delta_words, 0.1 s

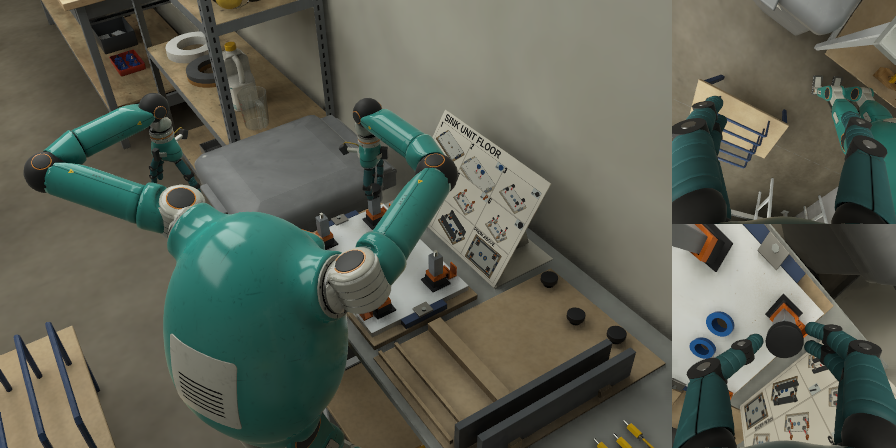R -8 1147 1521, -1 100 1, 26 -1 97, 46, tips 0 -32 145, 12 31 147, -12 31 147. L -526 1083 1515, 0 100 0, 84 0 -54, 126, tips 0 75 145, 12 -74 147, -12 -74 147. Base. Camera 2158, -6 64 77, 100 9 0

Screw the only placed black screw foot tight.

R right 1 ccw 28 close 5t500504500i500496500m500496500 L right 0 B500500500
